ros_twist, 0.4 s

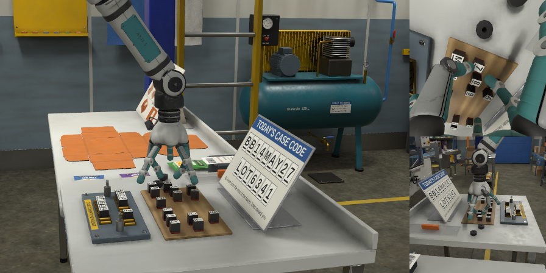R 662 61 51, 0 0 -100, 79 -61 0, 91, tips 0 -23 147, 111 -36 130, 12 17 147, -69 95 129, -111 -36 130. Base. Camera 178 -1453 563, 35 90 -25, 93 -35 2

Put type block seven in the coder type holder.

twist: {linear: {x: -0.003, y: 0.003, z: -0.022}, angular: {x: 0.00, y: 0.00, z: 0.00}}
gripper: {position: 0.091}
thumb: {thumb_x: 0.000, thumb_y: 0.000, thumb_z: 0.000}
index: {index_x: 0.000, index_y: 0.000, index_z: 0.000}
middle: {middle_x: 0.000, middle_y: 0.000, middle_z: 0.000}
ring: {ring_x: 0.000, ring_y: 0.000, ring_z: 0.000}
little: {little_x: 0.000, little_y: 0.000, little_z: 0.000}
cmd_vel: {linear: {x: 0.000, y: 0.000}, angular: {z: 0.000}}
